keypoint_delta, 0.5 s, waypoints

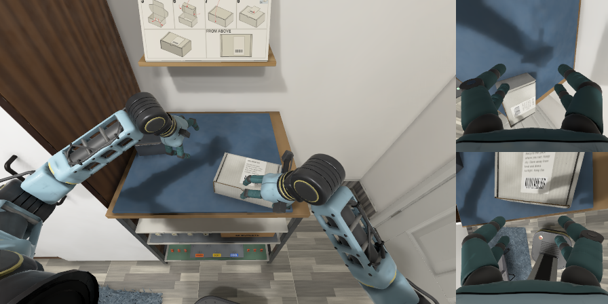R 92 471 266, -27 89 37, 93 34 -12, 80, tips 18 -48 131, 19 48 131, -19 48 131, -19 -48 131. L -134 438 444, 17 85 50, 28 -52 80, 79, tips 19 48 131, 19 -48 131, -19 -48 132, -19 48 131. Base. Head 14 48. Camera 646, 0 74 67, 100 0 0

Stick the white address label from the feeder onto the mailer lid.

R544461490485479514489495523t500500500i500501500m500501500r500500500 L500500500502497503499502496t500500500i500499501m500500500r500500500 B500500500
